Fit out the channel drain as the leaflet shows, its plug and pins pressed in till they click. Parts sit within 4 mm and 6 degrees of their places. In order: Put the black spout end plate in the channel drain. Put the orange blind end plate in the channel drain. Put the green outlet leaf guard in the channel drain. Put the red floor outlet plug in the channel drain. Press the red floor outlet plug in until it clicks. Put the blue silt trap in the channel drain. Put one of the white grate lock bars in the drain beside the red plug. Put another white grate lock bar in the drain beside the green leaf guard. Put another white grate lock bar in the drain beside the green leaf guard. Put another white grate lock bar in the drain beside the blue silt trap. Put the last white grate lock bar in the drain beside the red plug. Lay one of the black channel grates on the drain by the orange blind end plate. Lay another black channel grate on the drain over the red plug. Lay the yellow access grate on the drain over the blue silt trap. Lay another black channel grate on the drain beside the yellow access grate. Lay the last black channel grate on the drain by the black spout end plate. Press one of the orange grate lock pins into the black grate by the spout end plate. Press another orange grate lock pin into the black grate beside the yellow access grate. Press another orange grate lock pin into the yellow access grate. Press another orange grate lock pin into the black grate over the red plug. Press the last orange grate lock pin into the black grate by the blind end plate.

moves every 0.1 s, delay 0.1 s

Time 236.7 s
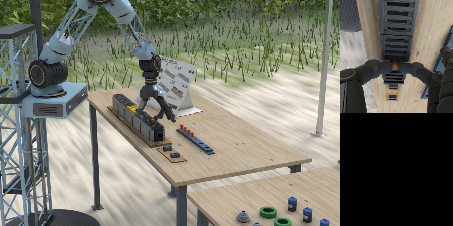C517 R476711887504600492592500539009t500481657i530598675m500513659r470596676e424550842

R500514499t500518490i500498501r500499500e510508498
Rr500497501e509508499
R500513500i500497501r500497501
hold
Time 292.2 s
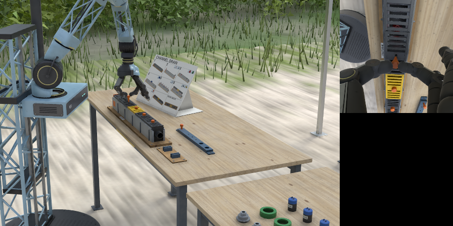C517 R441704970499600496592503539009t500481658i530595676m500513660r470595676e427548897

R499507499
R499507500
R500506500
R500505499
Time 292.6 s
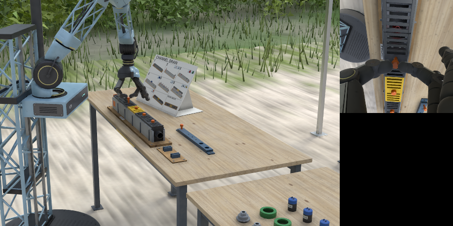C517 R441707970499600496592503539009t500481658i530595676m500513660r470595676e428549899

R500505499
R500505500
R500504500
R500503500
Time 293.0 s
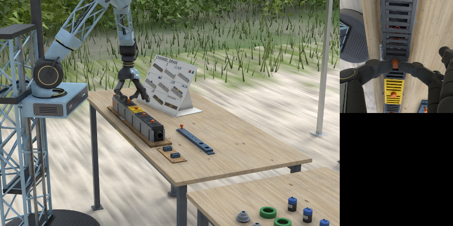C517 R441709970499600496592503539009t500481658i530595676m500513660r470595676e429550900

R500502500
hold
hold
R500504500
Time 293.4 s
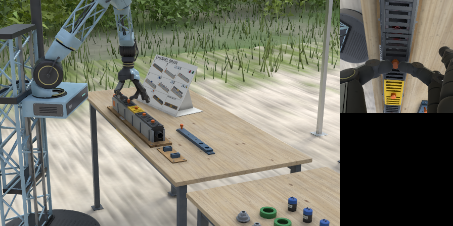C517 R441709970499600496592502539009t500481658i530595676m500513660r470595676e430550900

R499506500
hold
R500503500
hold
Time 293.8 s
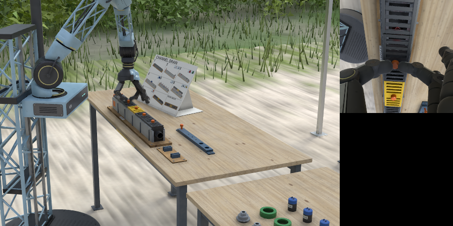C517 R441710970499600496592502539009t500481658i530595676m500513659r470595676e430551901

hold
R501505499t500510495i500504499m500486493r500503498
R501508499t500515491i500505498m500478487r500504497
R502511499t500518489i500502499m500474483r500502499
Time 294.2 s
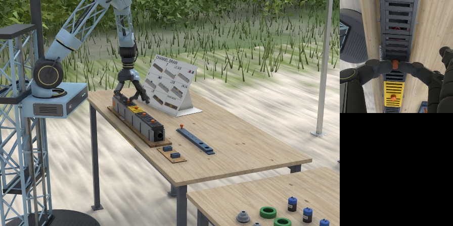C517 R441711970499600496592502539009t500481658i530598675m500513659r470596676e430551901

R502512499i500498501r500499500
R501513499i500497501m500473483
R500514499i500497501r500497501
hold
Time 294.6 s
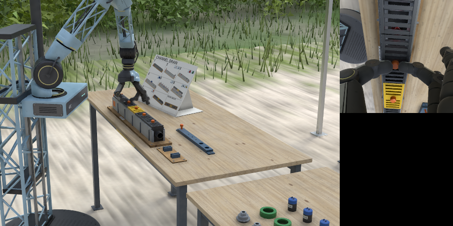C517 R441712970499600496592502539010t500481656i530596676m500514658r470596675e431552902

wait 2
R501506499t500509496m500485493
R501500499t500500501m500499500
R500499499t500499500
R500499499m500501500
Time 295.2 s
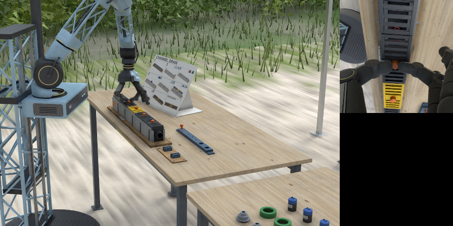C517 R441712970499600496592503539010t500480657i530595676m500513658r470595676e431552902

Rt500498499m500502500
R500497500
R501488499t500494501i500514493m500508501r500513493e497496491
R505478496t500492501i500517491m500510501r500517491
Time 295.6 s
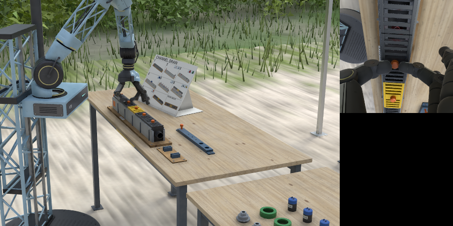C517 R441711970499600496592503539013t500478656i530595676m500515658r470596675e430551901

R519477484t500494501i500521488m500509501r500521487
R533482471t500497501i500516489r500517488
R546490462i500512490r500512491
R551496457501501500500i500507494r500508494e509503463
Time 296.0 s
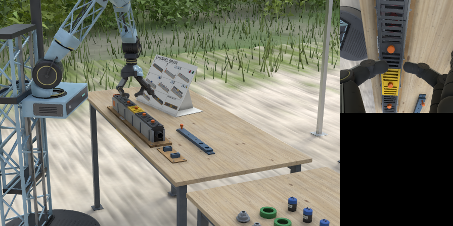C517 R448704964499600496592502539028t500472657i530617664m500524660r470616664e428548893

R552501456m500501500e513507464
R552503455501500499500i500503498e513508466
R552504456r500501499
R552506457501500499500
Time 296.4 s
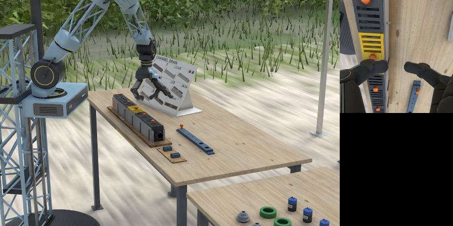C517 R472703945499600498592501539030t500472658i530625657m500525660r470624657e433551875

R552508457
R552509456i500501499e517518470
R551512456500500499500
R550516458501500499500
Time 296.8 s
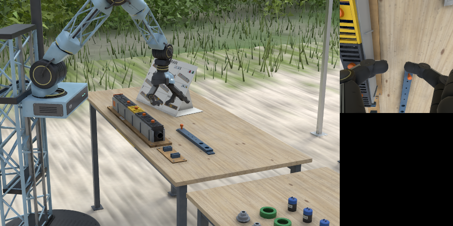C517 R493706928499600499592501539030t500472658i530623658m500525660r470625657e440558863

R545523461
R539529467
R525532479e521525489
R512528491e516519496
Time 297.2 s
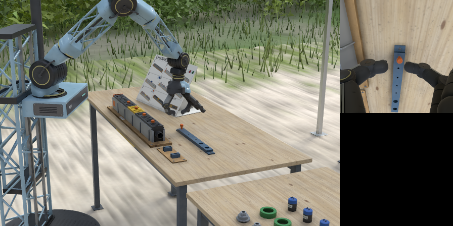C517 R509714914499600500592501539030t500472658i530623658m500526660r470625657e447566856

R502517498500500499500e508509501
R500506501
hold
hold
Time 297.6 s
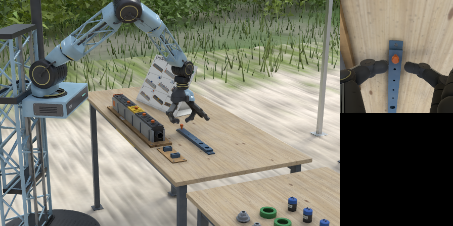C517 R512722912500600500592500539030t500472658i530623658m500526660r470625657e452571855

hold
R499504500t500504500m500497500
R499507500t500505500m500495500
R499509500501501499500
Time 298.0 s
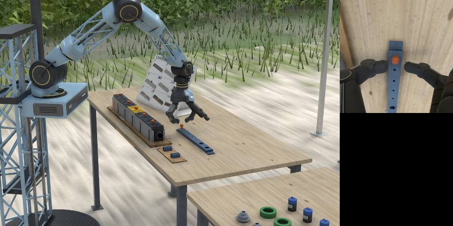C517 R512723912500600500592500539027t500474658i530623658m500524660r470625657e452571855

R500507500t500504500m500495500
R500505499m500495500
R500504500t500503500m500495500
Rt500503500m500495500
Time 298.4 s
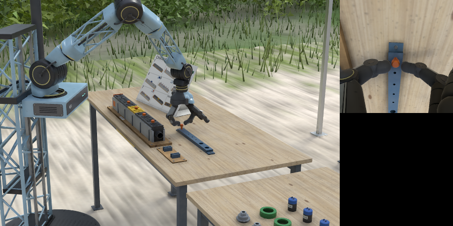C517 R512726912501600501592499538017t500478658i530623658m500518660r470625657e453573856

Rt500504500m500495500
Rt500504500m500495500
Rt500500499m500499499
Rt500501498i500499500m500497498r500497503
Rt500502498i500497503m500496497r500493506
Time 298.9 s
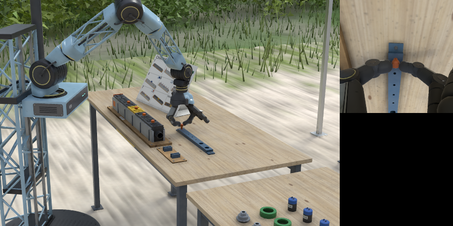C517 R511726912501600501592499538011t500480659i530623658m500515661r470625657e453573856

Rt500503498i500496504m500495498r500493506
Rt500503499i500497502r500494505
Ri500497503r500494505
R500494500i500498502r500494505
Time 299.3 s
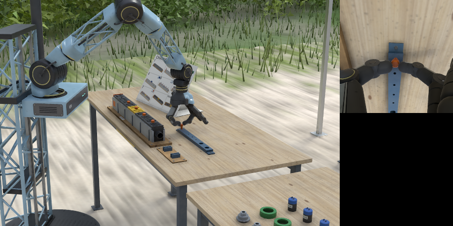C517 R511726912501600501592499538010t500480657i530616665m500514659r470618663e453573856

R499483500t500504499i500499501m500494498
R493469506t500505498i500497502
R483459517i500495503m500492497r500497502e478475504
R473458530
